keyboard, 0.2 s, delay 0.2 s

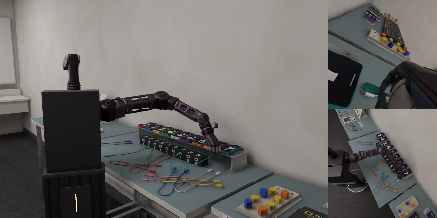R 275 478 1370, 8 100 3, 37 0 -93, 0, tips 13 32 90, 16 43 91, 6 38 53, -8 36 47, -18 35 43. Base. Camera 569, 0 17 99, 100 -1 0

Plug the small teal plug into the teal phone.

> d3 w2
